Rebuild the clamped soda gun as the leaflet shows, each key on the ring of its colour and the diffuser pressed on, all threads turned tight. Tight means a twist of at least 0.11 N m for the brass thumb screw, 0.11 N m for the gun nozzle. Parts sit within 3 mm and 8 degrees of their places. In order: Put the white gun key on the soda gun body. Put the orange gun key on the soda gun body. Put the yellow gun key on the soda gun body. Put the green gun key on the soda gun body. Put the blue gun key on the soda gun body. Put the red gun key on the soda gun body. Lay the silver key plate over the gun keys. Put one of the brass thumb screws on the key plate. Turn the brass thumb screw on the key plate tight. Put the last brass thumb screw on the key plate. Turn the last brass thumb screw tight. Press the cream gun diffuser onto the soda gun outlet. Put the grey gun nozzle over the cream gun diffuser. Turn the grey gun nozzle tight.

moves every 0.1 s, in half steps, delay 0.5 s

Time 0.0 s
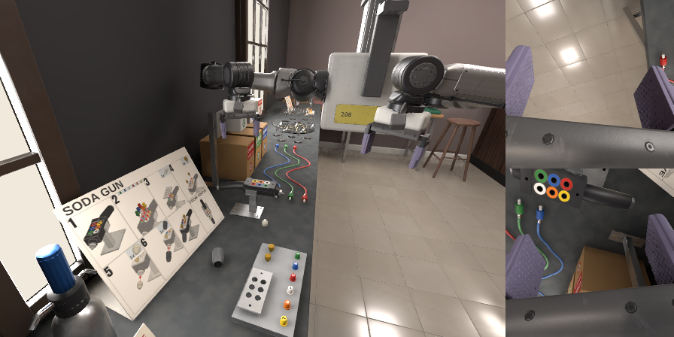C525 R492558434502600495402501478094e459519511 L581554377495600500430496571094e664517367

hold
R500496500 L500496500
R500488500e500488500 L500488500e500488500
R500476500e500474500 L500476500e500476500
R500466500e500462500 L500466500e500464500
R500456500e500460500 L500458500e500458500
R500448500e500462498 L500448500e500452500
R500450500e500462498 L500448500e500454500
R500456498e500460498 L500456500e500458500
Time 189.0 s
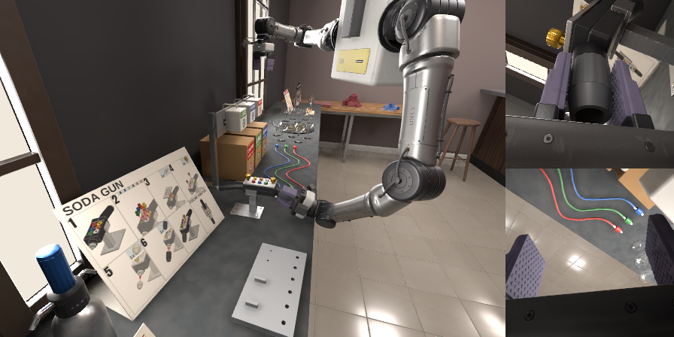C525 R513514560496600496443501582094e573474619 L528612434409466525469594513033e599567376

L500500498500500500500
hold
hold
hold
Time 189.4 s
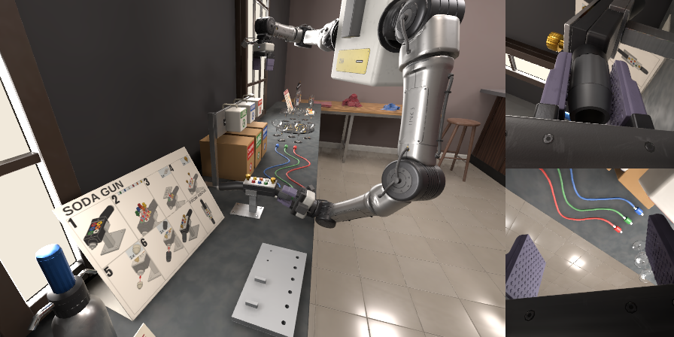C525 R513514560496600496443501582094e573474619 L528612434409466525466594505033e599567376

L500500498500500500527
hold
hold
hold
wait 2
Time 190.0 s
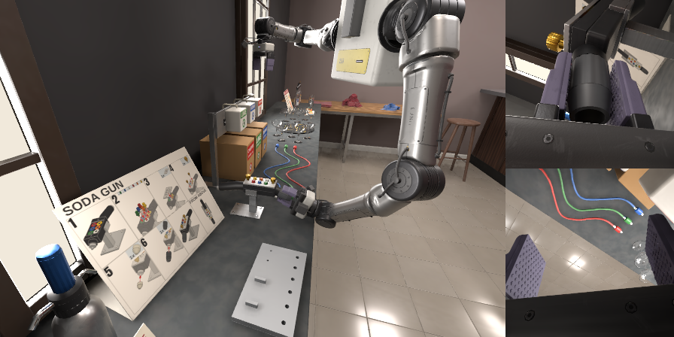C525 R513514560496600496443501582094e573474619 L528612434409466525466594506033e599567376

hold
hold
L504500500
L516502496
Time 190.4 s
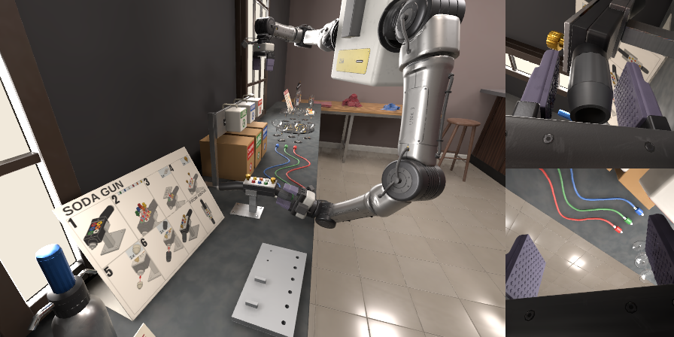C525 R513514560496600496443501582094e573474619 L528612434409466525466594505057e599567376

L532508490
L550514484
L558512480498500496500
L552496474496500488500
L540476466494500478500
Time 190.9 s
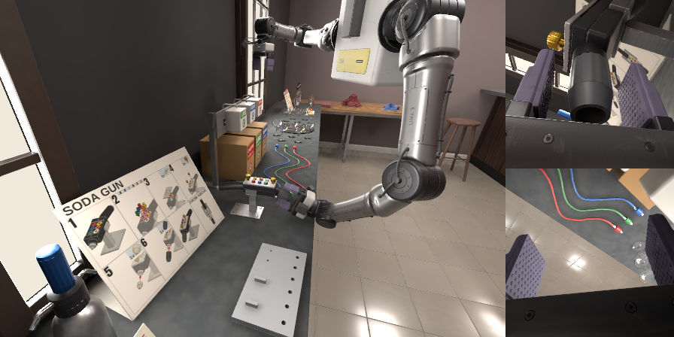C525 R513514560496600496443501582094e573474619 L529612434409466525466594506060e599567376

L530452458490500466500
L526438454488500458500
L526432450488500456500e540416400
L524434454488500458500e528416410
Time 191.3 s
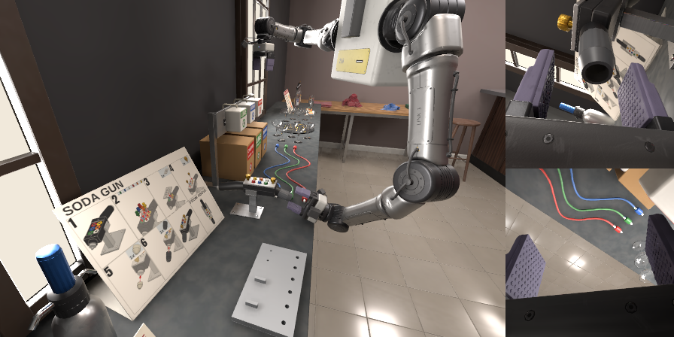C525 R513514560496600496443501582094e573474619 L539614430408469525469595505060e604566373

L520442462490500464500
L518454472494500472500
L512468482496500482500
L506482488498500490500
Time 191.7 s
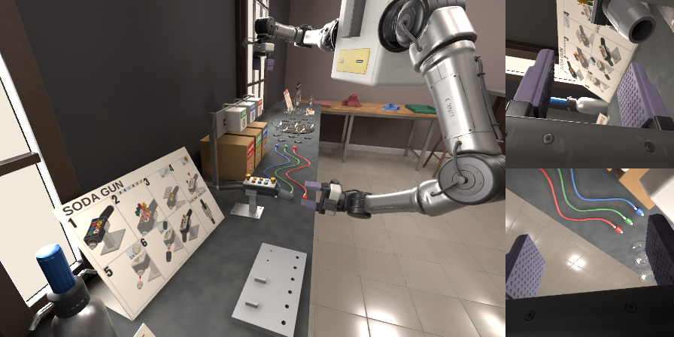C525 R513514560496600496443501582094e573474619 L546603421404497526496600497060e615554354

hold
hold
hold
hold
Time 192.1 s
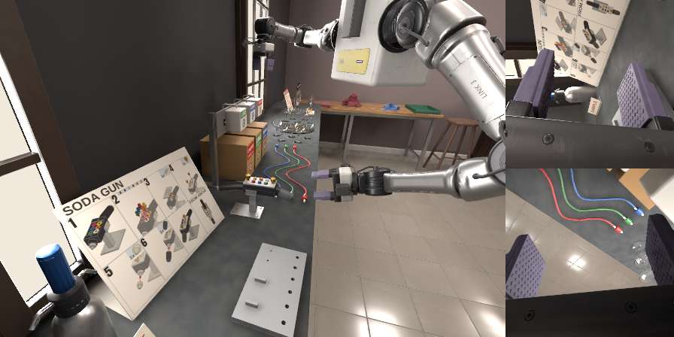C525 R513514560496600496443501582094e573474619 L550591413406523526521597490060e620538338

hold
hold
hold
L500502500
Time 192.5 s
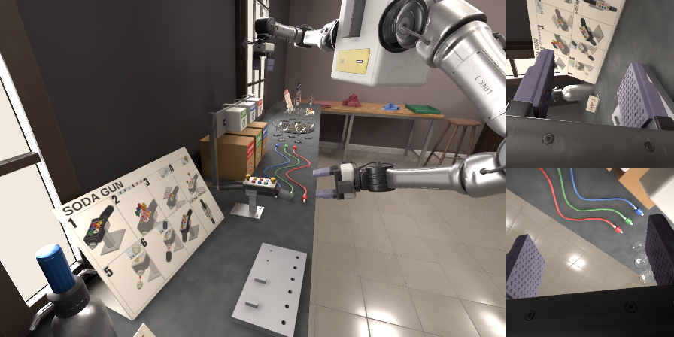C525 R513514560496600496443501582094e573474619 L551590412407526526524597489060e620534336

hold
hold
hold
hold
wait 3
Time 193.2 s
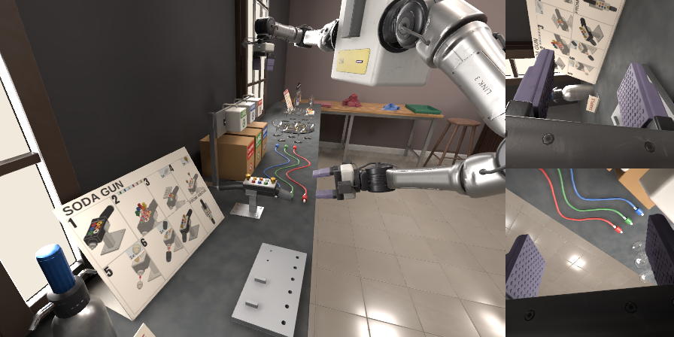C525 R513514560496600496443501582094e573474619 L551590412407526525524597489060e620535336

hold
hold
hold
hold
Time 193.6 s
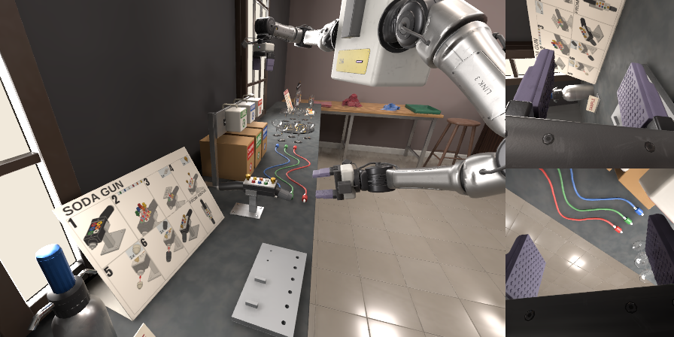C525 R513514560496600496443501582094e573474619 L551590412407526526524597489060e620535336

hold
hold
hold
hold
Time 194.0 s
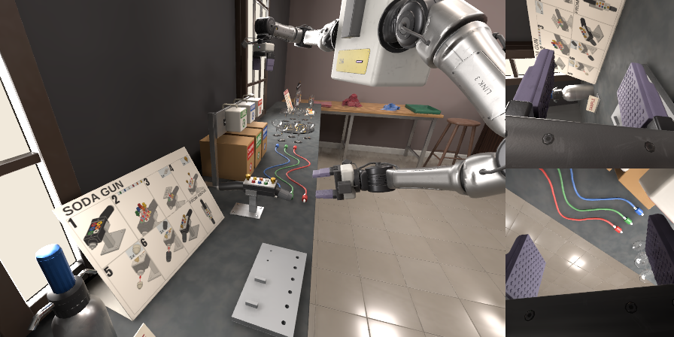C525 R513514560496600496443501582094e573474619 L551590412407526526524597489060e620535336

done
